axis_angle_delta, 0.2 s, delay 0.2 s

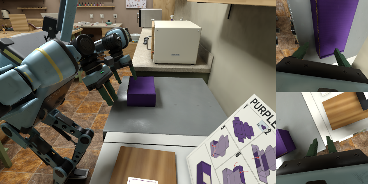R 514 -209 166, 47 -2 -88, -6 -100 0, 30. L 482 84 115, 38 -2 -93, 92 -6 38, 86. Base. Camera 733 -712 491, -21 85 -48, 97 23 0

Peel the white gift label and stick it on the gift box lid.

right position: 0.0 0.1 0.0; rotation: -0.91 0.34 0.24 0.1
left position: 0.0 0.0 0.0; rotation: -0.66 -0.74 0.09 0.1
base: -1.1 2.0 -9.4
